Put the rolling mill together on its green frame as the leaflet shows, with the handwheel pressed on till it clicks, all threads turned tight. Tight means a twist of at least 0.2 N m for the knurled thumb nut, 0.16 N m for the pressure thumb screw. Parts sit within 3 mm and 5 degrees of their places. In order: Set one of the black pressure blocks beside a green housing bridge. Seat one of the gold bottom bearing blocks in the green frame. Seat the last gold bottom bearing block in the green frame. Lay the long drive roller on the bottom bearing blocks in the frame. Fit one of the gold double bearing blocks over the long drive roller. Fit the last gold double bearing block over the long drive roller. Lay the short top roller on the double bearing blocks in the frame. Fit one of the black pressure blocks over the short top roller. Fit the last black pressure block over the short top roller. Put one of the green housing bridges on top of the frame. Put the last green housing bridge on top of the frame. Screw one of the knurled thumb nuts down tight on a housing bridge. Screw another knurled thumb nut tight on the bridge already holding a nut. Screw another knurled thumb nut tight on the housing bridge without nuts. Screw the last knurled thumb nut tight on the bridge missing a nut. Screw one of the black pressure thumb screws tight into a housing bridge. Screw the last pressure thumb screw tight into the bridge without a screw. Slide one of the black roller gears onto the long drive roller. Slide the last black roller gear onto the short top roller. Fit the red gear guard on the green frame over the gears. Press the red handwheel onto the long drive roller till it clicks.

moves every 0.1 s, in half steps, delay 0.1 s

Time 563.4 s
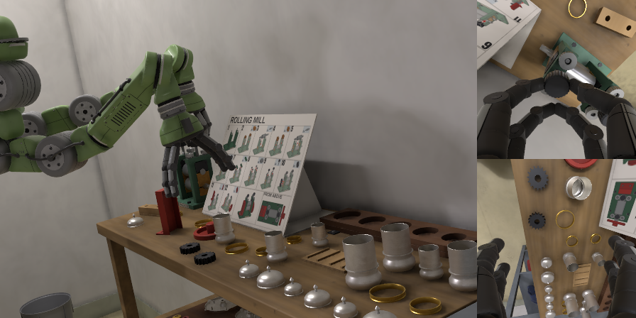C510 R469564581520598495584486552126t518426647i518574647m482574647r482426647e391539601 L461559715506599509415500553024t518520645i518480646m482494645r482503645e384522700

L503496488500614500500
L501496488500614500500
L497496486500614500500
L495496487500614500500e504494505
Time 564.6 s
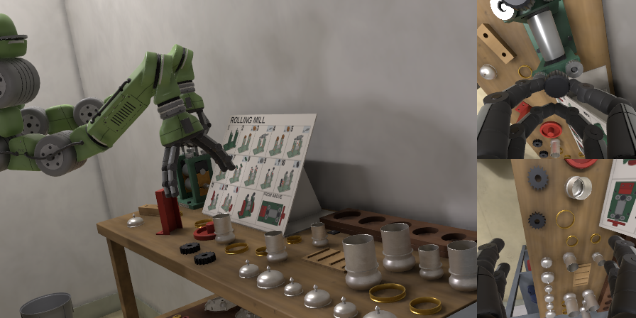C510 R469564581520598495584485552126t518426647i518574647m482574647r482426647e390539601 L459559707500599490600500504024t518520645i518480646m482494645r482503645e386524703

L488496504500566500500t500501500i500500501m500500501r500501500
L491498503500538500500t500501500i500499500m500499500
L494498501500514500500t500501500i500499500m500499500r500501500
Lt500501499i500499499m500498499r500501499
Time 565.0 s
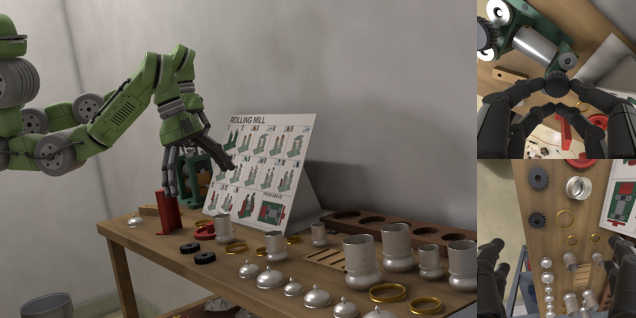C510 R469564581520598495584485552126t518426647i518574647m482574647r482426647e390539601 L456559708495599491589500455029t518523646i518478647m482492647r482505646e386520703

L497496501500494500500t500505500i500495500m500493500r500506500
L498496499500474500500t500510500i500490500m500484500r500515500
L501498498500450500500t500508501i500492500m500484501r500520501
L507500497500420500500t500503500i500497500m500488500
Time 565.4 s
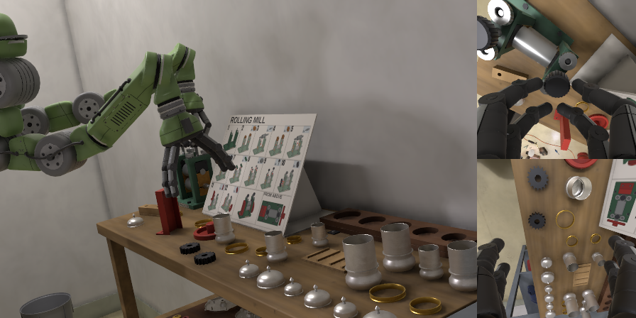C510 R469564581520598495584485552126t518426647i518574647m482574647r482426647e390539601 L457559708495599490592501461039t518528646i518473646m482485646r482511646e386520703

L510498500501398498500t500498500i500502500m500494500r500510500
L512498503501388498500t500496500i500503500
L511498505500386500500
L509500508500386500500
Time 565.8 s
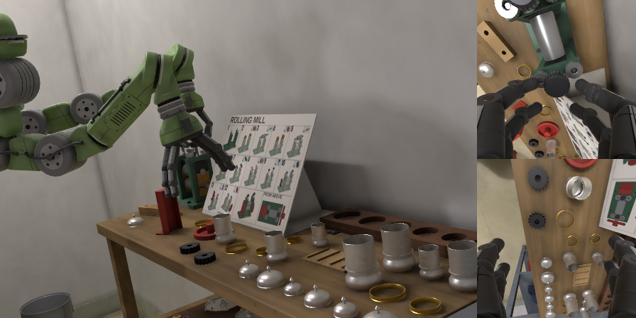C510 R469564581520598495584485552126t518426647i518574647m482574647r482426647e390539601 L460559707503599490596500530043t518530646i518471646m482473646r482527646e385520702

L508498510501388498500
L505498513501388498500
L502498516500388500500
L499498516498386499500
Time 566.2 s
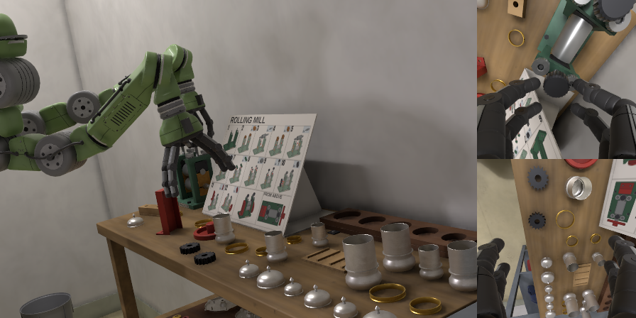C510 R469564581520598495584485552126t518426647i518574647m482574647r482426647e390539601 L462559710509600496541500591041t518528646i518472646m482473646r482528646e383518702

L497498515499386497500
L493498514500386500500e501488496
L488498514500388500500e507494497
Re503502499 L487498513500388500500e505492496
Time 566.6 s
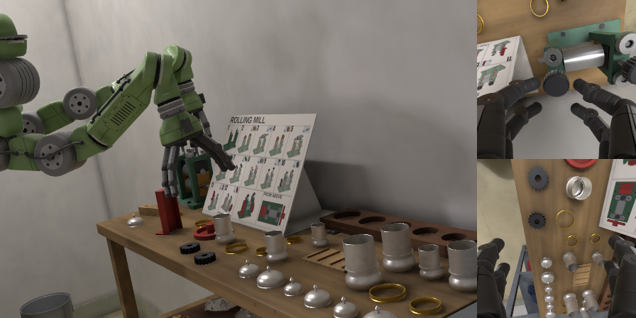C510 R469564581520598495584485552126t518426647i518574647m482574647r482426647e390539601 L462559713509599504458500591040t518528646i518472646m482473646r482528646e382515701

L484500509500386500500e508494498
L483498508500386500500e510496500
L482498505500386500500e512496501
Re503502499 L482496502500386500500e510488500
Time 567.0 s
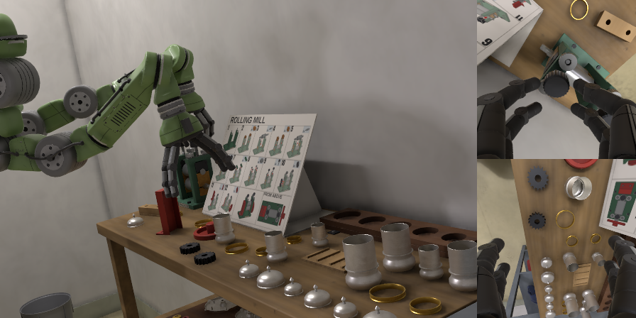C510 R469564581520598495584485552126t518426647i518574647m482574647r482426647e391539601 L459559715503599510404500529040t518528646i518472646m482473646r482528646e382514700

L481498496500386500500e511490502
Re503504499 L483498493500386500500e509488501
L484500492500386500500e508490503
L487498491500386500500e508492503
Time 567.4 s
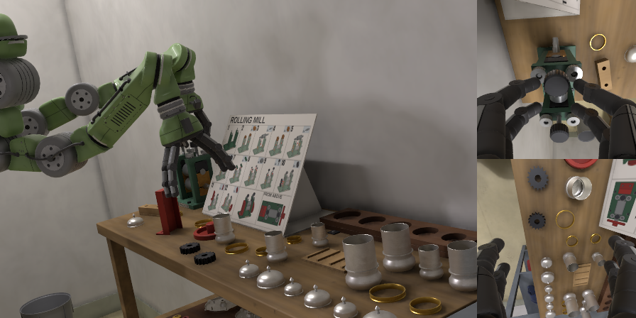C510 R469564581520598495584485552126t518426647i518574647m482574647r482426647e391540601 L456559715495599509415500447040t518528646i518472646m482473646r482528646e384512700

L489498488500386500500e507496505
Re503502499 L492498487500386500500e505492503
L495498487500390500500e502490504
L496498488500408500500
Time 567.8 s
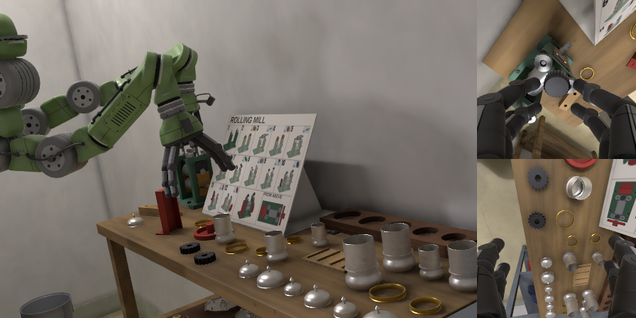C510 R469564581520598495584485552126t518426647i518574647m482574647r482426647e391540601 L454559712490599502483500401040t518528646i518472646m482473646r482528646e385511701

L497498491500434500500t500498500i500502500m500502500r500498500e501494503
L498498496500464500500t500496500i500505500m500505500r500495500
hold
Lt500496500i500504500m500505500r500496500
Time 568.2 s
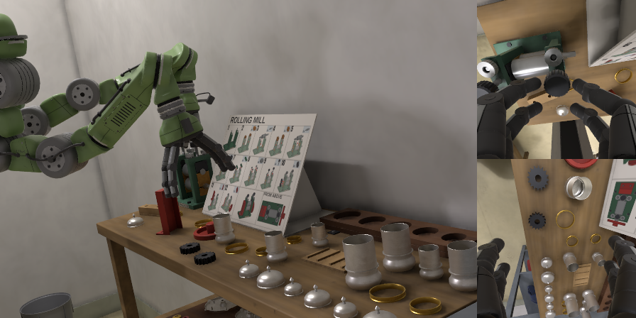C510 R469564581520598495584485552126t518426647i518574647m482574647r482426647e391540601 L454559710490599497534500406037t518526646i518474646m482474646r482526646e385509702

Lt500496500i500504500m500505500r500496500
L496500499t500496500i500504500m500505500r500496500
L494500501500502500500t500501500i500504500m500505500r500496500
Li500499500m500505500r500496500
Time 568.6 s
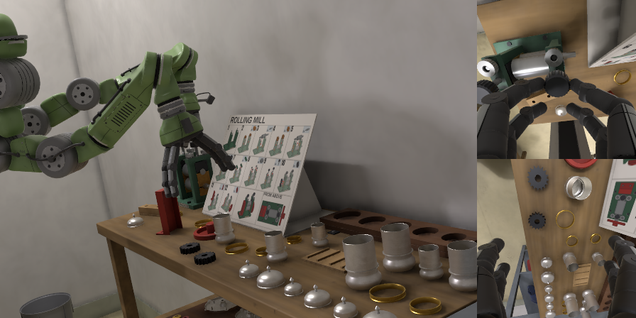C510 R469564581520598495584485552126t518426647i518574647m482574647r482426647e391540601 L454559710490599496534500406029t518523646i518478647m482481646r482521646e385509702

Li500499500m500505500r500496500
L497500501500502500500m500505500r500496500
Lm500505500r500496500
Lm500505500r500496500
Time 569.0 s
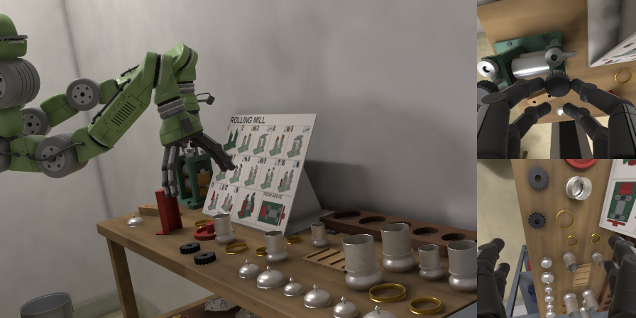C510 R469564581520598495584485552126t518426647i518574647m482574647r482426647e391540601 L454559710490599497533500406031t518524646i518477647m482486646r482516646e385509702

Lm500505500r500496500
Lm500505500r500496500
L497498501500502500500m500505500r500496500
Lm500504500r500495500
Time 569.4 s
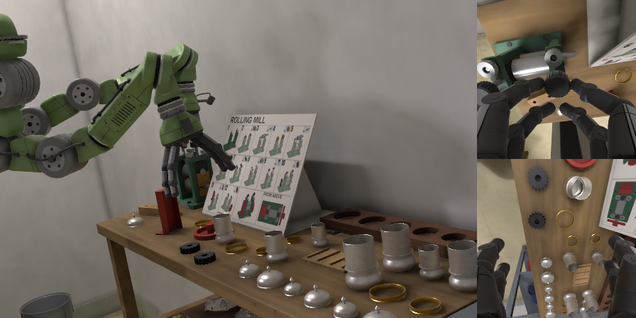C510 R469564581520598495584485552126t518426647i518574647m482574647r482426647e391540601 L454559710490599497533500406031t518524646i518477647m482492647r482512646e385509702

Lr500495500
Lr500495500
L494498501t500494498i500510497m500510495r500491496
Lt500480492i500530487m500529482r500473483
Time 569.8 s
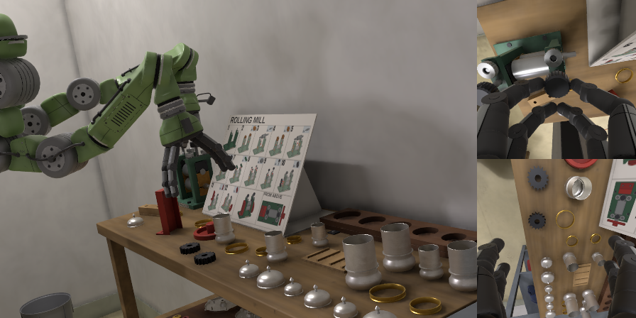C510 R469564581520598495584485552126t518426647i518574647m482574647r482426647e391540601 L454559710489599497532500405031t518524646i518477647m482494647r482508647e385509702

Lt500498500i500504499m500505498r500495498
L497498501501504498500t500485495i500521491m500523487r500477487
L496498502501524498500t500472487i500538479m500538471r500462472
L494498505500548500500t500466481i500546469m500545460r500455461
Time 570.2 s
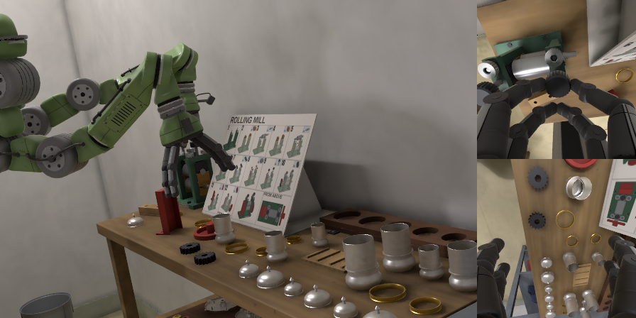C510 R469564581520598495584485552126t518426647i518574647m482574647r482426647e391540601 L454559710490599497531500405026t518522646i518480646m482496646r482506646e385509701

Re500494500 L495498511500578500500t500467482m500544461r500455462
L497498515500602500500m500544461
L500498514500614500500i500546470e506520499
L503498514500616500500e501510498
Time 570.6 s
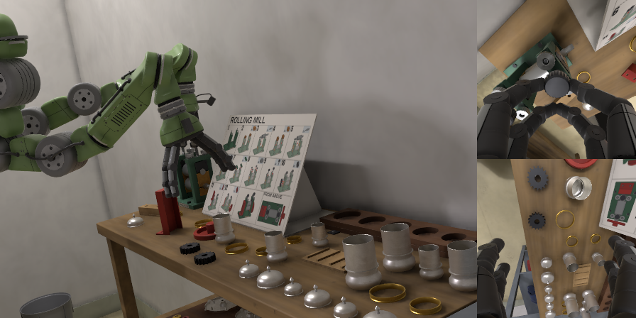C510 R469564581520598495584486552126t518426647i518574647m482574647r482426647e391539601 L454559712490599503477501403024t518520645i518480646m482496646r482505646e385513701

L505498513500616500500e498506499
L508498510500616500500e498508499
Re503500499 L510498507500616500500e500516500
L511498505500614500500
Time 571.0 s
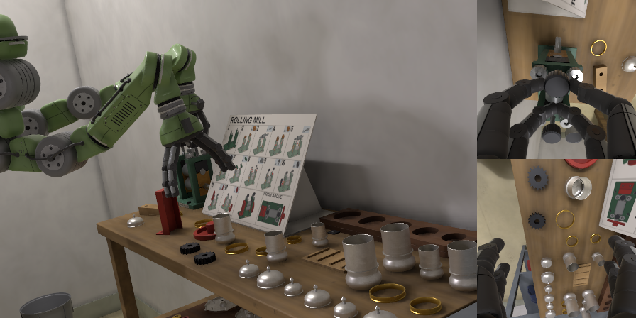C510 R469564581520598495584485552126t518426647i518574647m482574647r482426647e391539601 L456559715495599510411500454024t518520645i518480646m482496646r482505646e384516700

L511498502499614502500
L511498498499616502500
L509498494500616500500
L507498493500616500500
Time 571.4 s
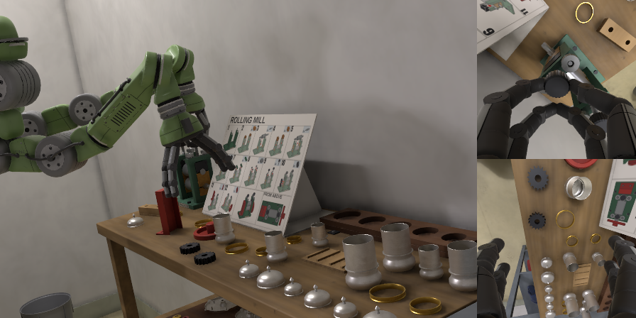C510 R469564581520598495584486552126t518426647i518574647m482574647r482426647e391539601 L460560715504599510407500537024t518520645i518480646m482496646r482505646e385522700

L505498489500616500500
L503498488500616500500
L499498487500616500500
L497498486500616500500
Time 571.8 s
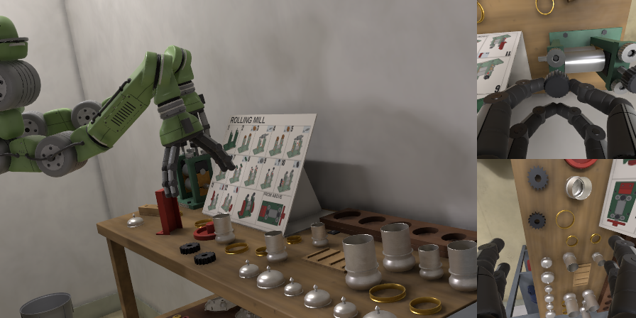C510 R469564581520598495584485552126t518426647i518574647m482574647r482426647e391539601 L462560713510599503467500594024t518520645i518480646m482496646r482505646e385526701

Re503502499 L495498487500616500500e501486506
L489498488500616500500
L488498489500616500500
L485498490500616500500
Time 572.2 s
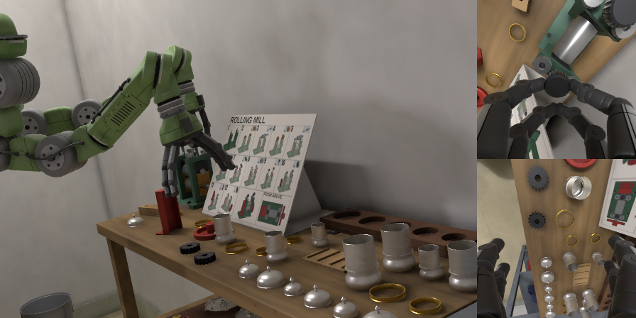C510 R469564581520598495584485552126t518426647i518574647m482574647r482426647e391539601 L462560709509599494550500586024t518520645i518480646m482496646r482505646e385526702

L483498493500616500500
L482498498500614500500
L481498499500614500500
L482498502500612500500t500475488i500538479m500536473r500464474
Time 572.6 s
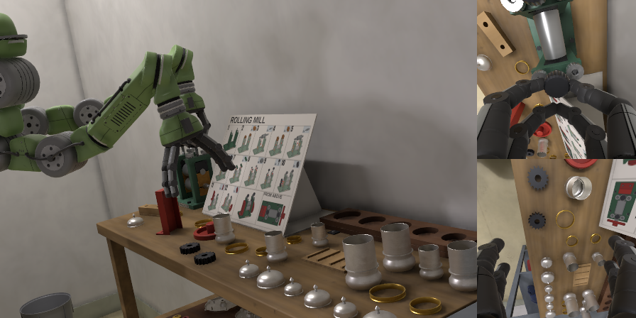C510 R469564581520598495584485552126t518426647i518574647m482574647r482426647e391539601 L459560707502599489598500518024t518520645i518480646m482496646r482505646e386525703

L483498503500592500500t500491497i500514495m500514493r500486493
L487498505500566500500t500501500i500500501m500500501r500500501
L491498503500538500500t500501500i500499500m500499500r500501500
L494498501500514500500t500501500i500498500m500499500r500501500
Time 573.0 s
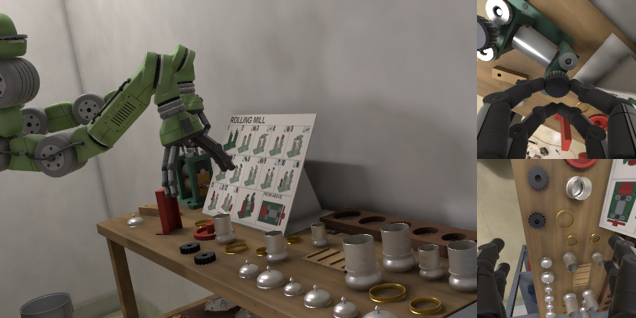C510 R469564581520598495584485552126t518426647i518574647m482574647r482426647e391539601 L456560708494599491588500452027t518522645i518480646m482495647r482507646e386521703

Lt500501500i500498500m500499499r500501499
L497496501501494498500t500505500i500495500m500494499r500506499
L498496499501474498500t500511501i500491500m500485500r500515500
L502498497500448500500t500508500i500493500m500480500r500518500
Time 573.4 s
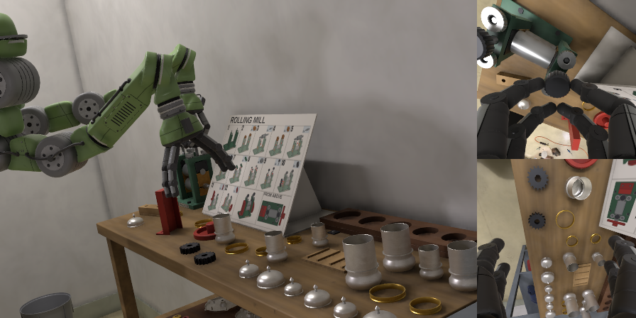C510 R469564581520598495584485552126t518426647i518574647m482574647r482426647e391539601 L456560708494599491585500448032t518525646i518476646m482492646r482509646e386520702

L507500497500420500500t500503500i500498500
L510498500500396500500t500498500i500502500r500508500
L512498503498386499500t500497500
L511498505499386497500t500496500
